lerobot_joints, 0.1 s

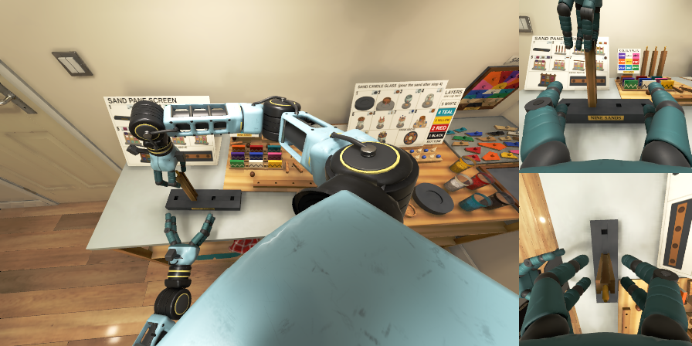R joints 67 33 -69 95 -112 91 -73, 513 -105 191, 11 9 -99, 64 -77 0, 43, tips 19 -30 131, 19 29 131, -19 31 131, -19 -30 131. L joints 7 31 -66 96 49 27 63, 398 -53 109, 65 -75 9, -76 -65 0, 112, tips 19 66 131, 19 -66 131, -19 -66 131, -19 66 131. Torso joints 771. Base. Head -49 55. Camera 101 -54 660, 37 -43 -82, -75 -66 0
{"right_j1.pos": 66.7, "right_j2.pos": 32.8, "right_j3.pos": -68.9, "right_j4.pos": 94.9, "right_j5.pos": -111.7, "right_j6.pos": 91.4, "right_j7.pos": -72.8, "right_grip.pos": 39, "right_thumb_x.pos": 18.8, "right_thumb_y.pos": -30.0, "right_thumb_z.pos": 131.0, "right_index_x.pos": 18.6, "right_index_y.pos": 29.4, "right_index_z.pos": 130.8, "right_middle_x.pos": -18.6, "right_middle_y.pos": 30.5, "right_middle_z.pos": 131.3, "right_ring_x.pos": -18.6, "right_ring_y.pos": -30.4, "right_ring_z.pos": 130.9, "left_j1.pos": 7.5, "left_j2.pos": 30.9, "left_j3.pos": -66.4, "left_j4.pos": 95.9, "left_j5.pos": 48.9, "left_j6.pos": 27.1, "left_j7.pos": 62.6, "left_grip.pos": 100, "left_thumb_x.pos": 18.6, "left_thumb_y.pos": 66.1, "left_thumb_z.pos": 131.1, "left_index_x.pos": 18.6, "left_index_y.pos": -66.1, "left_index_z.pos": 131.1, "left_middle_x.pos": -18.6, "left_middle_y.pos": -66.1, "left_middle_z.pos": 131.1, "left_ring_x.pos": -18.6, "left_ring_y.pos": 66.0, "left_ring_z.pos": 131.1, "t1.pos": 771.1, "forward.pos": 0.0, "left.pos": 0.0, "turn_left.pos": 0.0, "pan.pos": -48.5, "tilt.pos": 55.3}

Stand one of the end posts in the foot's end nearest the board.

{"right_j1.pos": 68.2, "right_j2.pos": 33.0, "right_j3.pos": -67.9, "right_j4.pos": 95.5, "right_j5.pos": -110.3, "right_j6.pos": 93.3, "right_j7.pos": -72.1, "right_grip.pos": 39, "right_thumb_x.pos": 18.8, "right_thumb_y.pos": -29.4, "right_thumb_z.pos": 130.8, "right_index_x.pos": 18.6, "right_index_y.pos": 29.5, "right_index_z.pos": 131.1, "right_middle_x.pos": -18.6, "right_middle_y.pos": 30.3, "right_middle_z.pos": 131.4, "right_ring_x.pos": -18.6, "right_ring_y.pos": -29.9, "right_ring_z.pos": 130.6, "left_j1.pos": 7.5, "left_j2.pos": 30.9, "left_j3.pos": -66.4, "left_j4.pos": 95.9, "left_j5.pos": 48.9, "left_j6.pos": 27.1, "left_j7.pos": 62.6, "left_grip.pos": 100, "left_thumb_x.pos": 18.6, "left_thumb_y.pos": 66.1, "left_thumb_z.pos": 131.0, "left_index_x.pos": 18.6, "left_index_y.pos": -66.1, "left_index_z.pos": 131.0, "left_middle_x.pos": -18.6, "left_middle_y.pos": -66.1, "left_middle_z.pos": 131.0, "left_ring_x.pos": -18.6, "left_ring_y.pos": 66.1, "left_ring_z.pos": 131.0, "t1.pos": 771.2, "forward.pos": 0.0, "left.pos": 0.1, "turn_left.pos": 0.0, "pan.pos": -48.5, "tilt.pos": 55.3}
